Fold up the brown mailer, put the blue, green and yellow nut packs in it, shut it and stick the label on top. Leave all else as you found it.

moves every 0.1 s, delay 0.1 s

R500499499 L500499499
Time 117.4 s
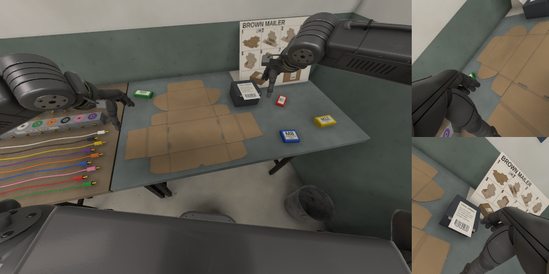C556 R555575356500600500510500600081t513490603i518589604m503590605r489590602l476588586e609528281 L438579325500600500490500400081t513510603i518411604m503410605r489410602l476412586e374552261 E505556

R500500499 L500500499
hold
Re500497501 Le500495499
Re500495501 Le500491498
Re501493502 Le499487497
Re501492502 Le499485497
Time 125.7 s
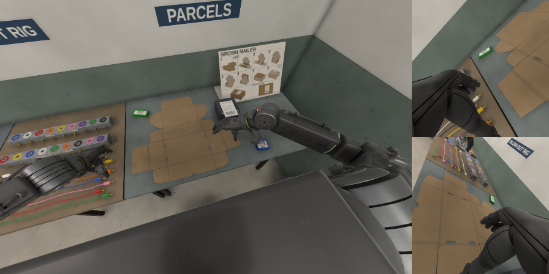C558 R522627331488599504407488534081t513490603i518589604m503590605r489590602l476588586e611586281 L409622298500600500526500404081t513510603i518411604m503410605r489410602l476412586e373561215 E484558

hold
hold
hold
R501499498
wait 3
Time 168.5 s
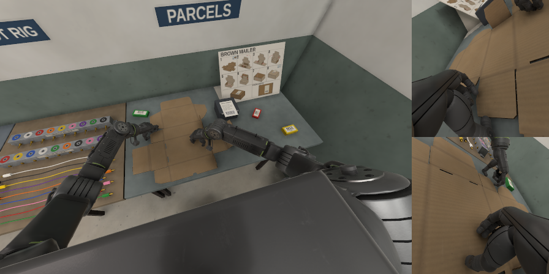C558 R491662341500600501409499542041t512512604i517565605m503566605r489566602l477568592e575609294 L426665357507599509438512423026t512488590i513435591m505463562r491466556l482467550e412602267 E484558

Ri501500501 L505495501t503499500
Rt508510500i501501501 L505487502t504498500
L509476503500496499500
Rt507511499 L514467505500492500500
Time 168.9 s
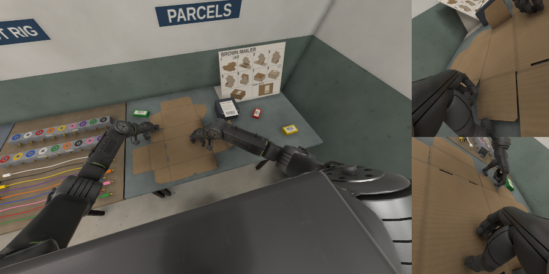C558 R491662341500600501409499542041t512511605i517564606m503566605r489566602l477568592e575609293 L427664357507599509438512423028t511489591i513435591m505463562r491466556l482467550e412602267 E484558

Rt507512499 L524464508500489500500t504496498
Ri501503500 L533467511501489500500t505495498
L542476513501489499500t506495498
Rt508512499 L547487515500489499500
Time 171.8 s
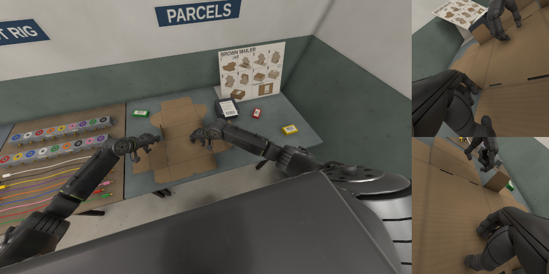C558 R491662341500600500409500542041t513512605i517566605m503566605r489566602l477568592e575609294 L430659332507599510438512422026t513487590i513434591m505463562r491466556l482467550e393601240 E484558

L443507469500508500500
Rt505510499 L453511474499506500500
L471517484499504500500
L490518494
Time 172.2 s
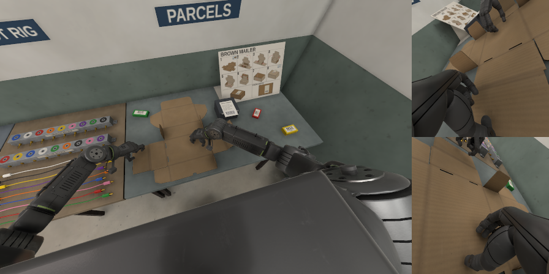C558 R491662341500600500409500542041t513512605i518566605m503566605r489566602l477568592e575609294 L414661323508599509432512427026t513487590i513434591m505463562r491466556l482467550e389597234 E484558

L502513500
L508506502
Ri499500500 L510503503t501500500
Ri499499500 L509502503
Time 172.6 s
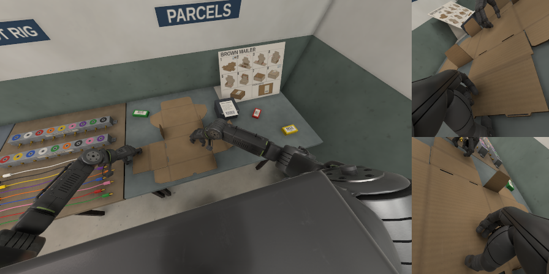C558 R491662341500600500409499542041t512513604i518566605m503566605r489566602l477568592e575609294 L411665322508599509431512428026t513487590i513434591m505463562r491466556l482467550e390599235 E484558

Lt503499500
L506499502
L506492502t504497500
Rt507511499 L507483503
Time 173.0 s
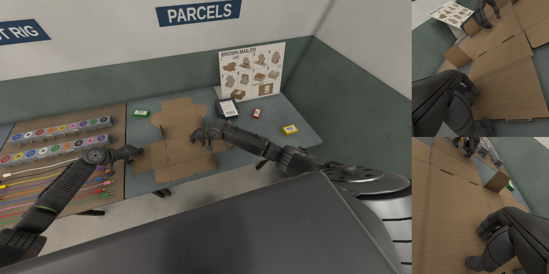C558 R491662341500600501409499542041t511512604i517565605m503566605r489566602l477568592e576609294 L413665323508599508431512428027t511489591i513434591m505463562r491466556l482467550e391599235 E484558

Ri500501500 L510473503e490488498
Rt507512499 L511474503t505495498e490488498
Rt508512499 L510482503t505494497
Rt508513499 Lt506493497
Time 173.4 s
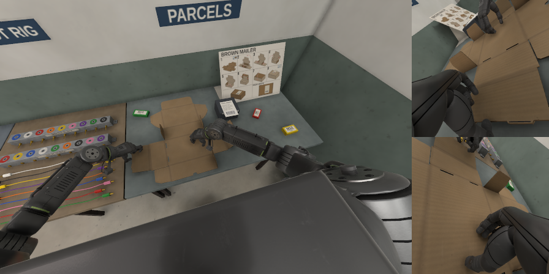C558 R491662341500600501409499542041t512512604i517565605m503566605r489566602l477568592e576609294 L414658323508599509431512429029t511490592i513434591m505463562r491466556l482467550e388596234 E484558

Ri501501500
Lt506494497
hold
L507502502
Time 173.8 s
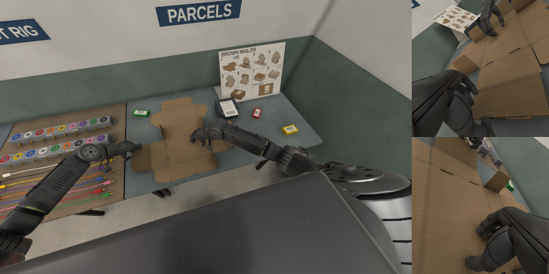C558 R491662341500600501409500542041t512512604i518565605m503566605r489566602l477568592e576609294 L415656323508599508431511429026t513487590i513434591m505463562r491466556l482467550e387594235 E484558

Rt509513499 Lt506495498
Rt509514499 L509500503
L519491506
L530481509
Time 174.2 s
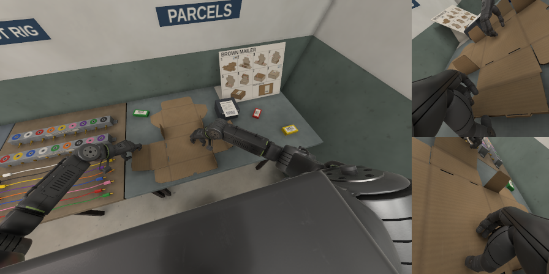C558 R492662341500600501409500542041t512512604i518565605m503566605r489566602l477568592e576609294 L415655323508599508431511429025t514487590i513434591m505463562r491466556l482467550e387594235 E484558

R501510499500500502500 L542477513
Rt510514499i499501500 L550483515
L553494516
Rt510513499 L550500515t503501501
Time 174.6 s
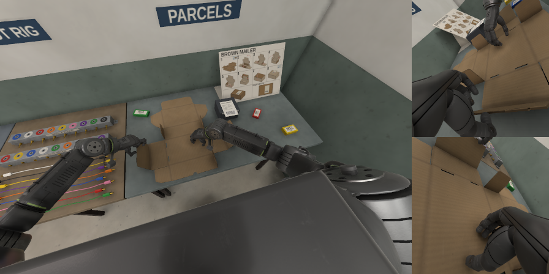C558 R492662342500600501409500541040t512514604i518566605m503566605r489566602l477568592e576609295 L424647326508599508431511429021t516482588i513434591m505463562r491466556l482467550e387594238 E484558

R498510499i500499500 L536486511t501504502
Rt507511499 L525469508t500506502
Rt506511499 L529469509t498505502
Rt506511499 L538484513501501499500t496503501
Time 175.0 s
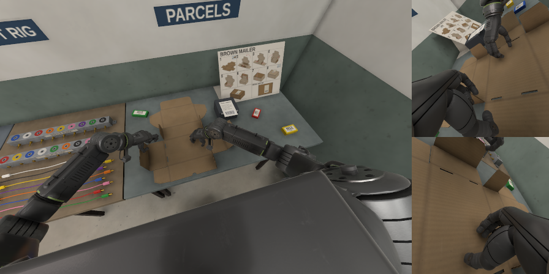C558 R491661341500600500409500541039t515514605i517566605m503566605r489566602l477568592e575609294 L437643329508599508431511428022t518484589i513434591m505463562r491466556l482467550e389596242 E484558

L533498517500507501500t496501501
Rt507511499 L516503521499513502500
L501503522498518503500t498500500
L494503522498519503500
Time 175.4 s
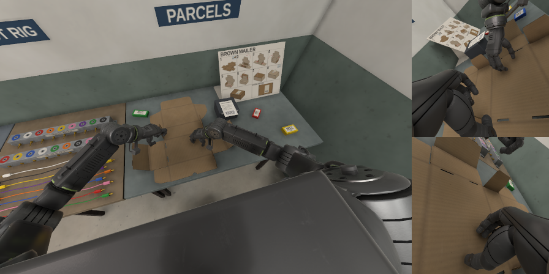C558 R491662341500600500409500541039t514514605i517565605m503566605r489566602l477568592e575609294 L447639334507599507427511433025t514487590i513434591m505463562r491466556l482467550e394598250 E484558

Rt506511498 L494503522498520503500
L494503522498520504500
L494502522498520504500
Rt506511499 L494502522498520504500
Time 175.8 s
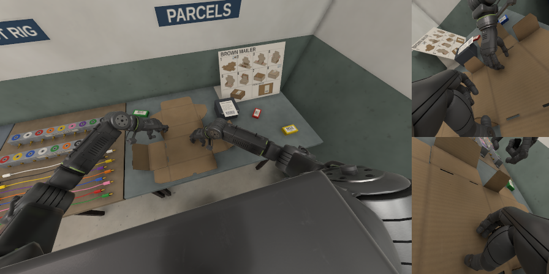C558 R491662341500600500409500541040t514513604i517565605m503566605r489566602l477568592e575609294 L446640342505600503413506451025t513487590i513434591m505463562r491466556l482467550e399596261 E484558

Rt505511499 L494503522498520503500
L494503521499519503500e522482536
L496502515499514502500e516484526
L497500508500507502500
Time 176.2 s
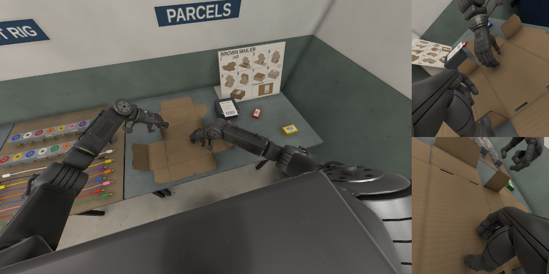C558 R491662341500600500409500541040t513513604i517566605m503566605r489566602l477568592e575609293 L444641349502600500404502473025t513487590i513434591m505463562r491466556l482467550e406592273 E484558

Ri501500501 L498500502
hold
hold
hold
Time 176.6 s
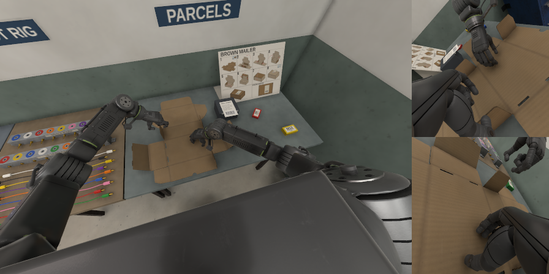C558 R491662341499600500409499541040t513513604i518565605m503566605r489566602l477568592e575609293 L443642351500600500402500479025t513487590i513434591m505463562r491466556l482467550e408589277 E484558

Rt504512499 Lt500501501i500499502
Rt504512500 Lt501504507i500494508m499499510r500501504
Ri500501500 Lt503511512i501485513m499492527r500499521l502504510
Lt500519511i503482510m498468539r498477542l500491532
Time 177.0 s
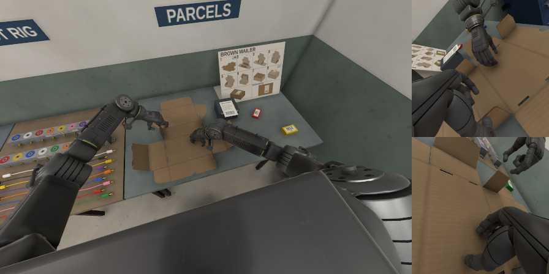C558 R491662341499600500409499542040t513513605i518565606m503566605r489566602l477568592e575609293 L443642351500600500402500479030t514489595i513430597m505464569r491467558l482467551e408589277 E484558

Rt504511499 Lt501518506i504487505m499450531r498454542l494464539
Lt499512501i502495501m499456514r498447523l493445523
Lt499505500i502497500m500478502r500468505l494456504
Lt498502499m500492499r500484498l499477495
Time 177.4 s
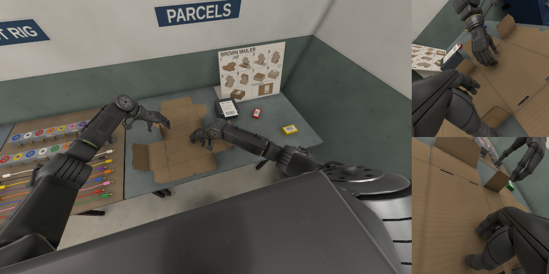C558 R491662341500600500409500541040t513513605i518566606m503566605r489566602l477568592e575609294 L443642351500600500402500479081t514509603i517413605m503415606r489420604l477427591e408589277 E484558

Rt504511499i500500499 Lt499501500m500497500r500493499l500492497
Ll501496498
Li500499500
hold
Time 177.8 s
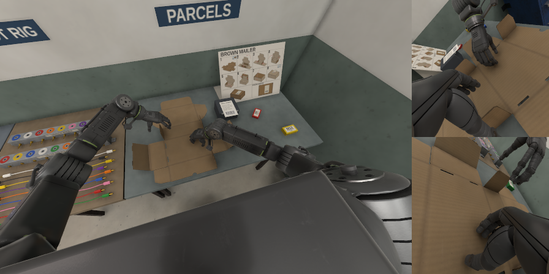C558 R491662341500600500409500541040t513513605i518566605m503566605r489566602l477568592e575609294 L443642351500600500402500479081t513511603i518411604m503411605r489410603l477412586e408589277 E484558

Ri500500501 Lt500498501i500501501m500501500r500502500l500501501
L500502500t500493501i500507501m500507500r500508500l500506503
L499505500t500488501i500512501m500512500r500512500l500509504
Rt504510499 L499508500t500488501i500513500m500512500r500510499
L499509500i500511500m500512500r500510499l500506503
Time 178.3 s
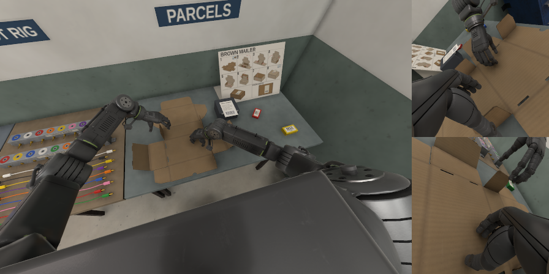C558 R491662341500600500409500541040t513513605i518566606m503566605r489566602l477568592e575609294 L443642351500600500402500479070t513503604i518421606m503420605r489420603l477419589e408590277 E484558

L500509500t500496499i500511500m500512500r500511500l500509502
L500509500t500497498i500505500m500507500r500507500l500510502
L499509500t500492499i500505500m500505500r500505500
Rt504511498i500500499 L499509500t500499500i500502500m500501500r500504500l500503500
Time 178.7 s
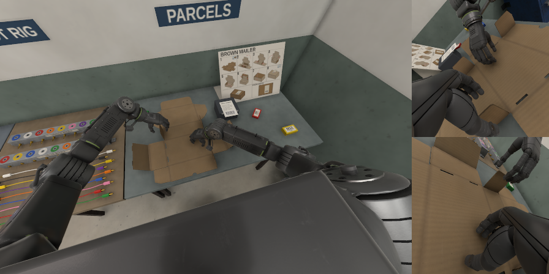C558 R491662341499600500409499541040t513513605i518565606m503566605r489566602l477568592e575609293 L443645351500600500402500479051t513495605i518432605m503431605r489430602l477429592e409590277 E484558

L499508500t500486499i500510499m500506499
L499508500t500497500i500501500m500502500
Rt504511499 L499508500t500490499i500504499m500503499
Rm500500501 L500508500t500502500i500496500m500499500
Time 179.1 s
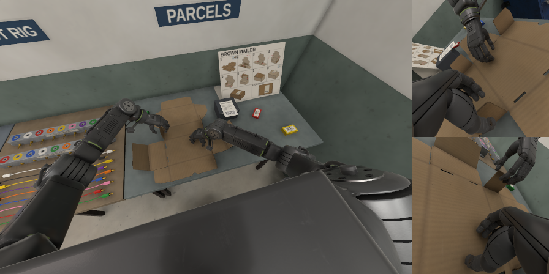C558 R491662341500600500409499541041t513513604i518566605m503566605r489566602l477568592e575609293 L443648351500600500402500479036t513486604i518438605m503436605r489434602l477432592e410591277 E484558

Ri500500501 L500507500
Rt504511500
hold
hold
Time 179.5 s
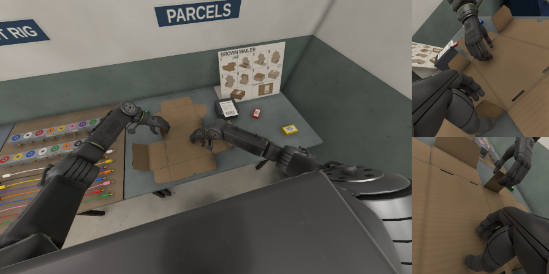C558 R491662341499600501409499541040t513513604i518565605m503565605r489566602l477568592e575609293 L443650351500600500402500479039t513487604i518435605m503435605r489434602l477432592e411592277 E484558

L499500500t500498500i500501500m500501500r500502500l500501500
Lt500495500i500505500m500504500r500505500l500505500
L499500499r500505500
Rm500501501 Lt500496500i500504500m500504500r500505500l500505500
Lt500496500i500504500m500504500r500505500l500505500
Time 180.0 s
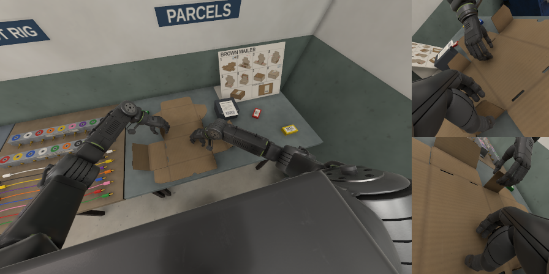C558 R491662341499600500409499541040t513513604i518565606m503565605r489566602l477568592e575609293 L443650351500600500402500479032t513483604i518439605m503438605r489438602l477436592e411592277 E484558

L499500500t500496500i500504500m500504500r500505500l500505500
Rm500501500 Lt500496500i500504500m500504500r500505500l500505500
Lt500496500i500504500m500504500r500505500l500505500
Rm500502500 Lt500496500i500504500m500504500r500505500l500505500
